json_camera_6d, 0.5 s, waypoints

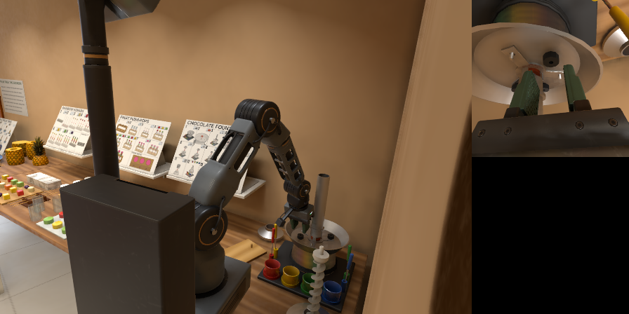R 246 263 1086, 18 85 50, -77 -20 61, 35. Base. Camera 727, 4 -96 -28
{"arm": {"position": [0.246, 0.263, 1.086], "rotation": [-0.618, 0.488, -0.616, -0.766, -0.199, 0.611], "gripper": 0.035}, "base": [0.000, 0.000, 0.000]}

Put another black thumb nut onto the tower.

{"arm": {"position": [0.251, 0.301, 1.109], "rotation": [-0.659, 0.474, -0.584, -0.731, -0.220, 0.646], "gripper": 0.035}, "base": [0.000, 0.000, 0.000]}
